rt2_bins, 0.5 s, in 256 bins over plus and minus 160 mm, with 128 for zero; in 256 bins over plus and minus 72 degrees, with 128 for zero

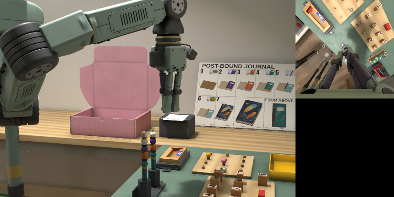R 654 14 205, 1 1 -100, 76 -64 0, 11. Camera 898 -979 369, -28 95 -14, 96 29 0

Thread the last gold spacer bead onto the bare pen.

0 108 97 120 128 128 136 239
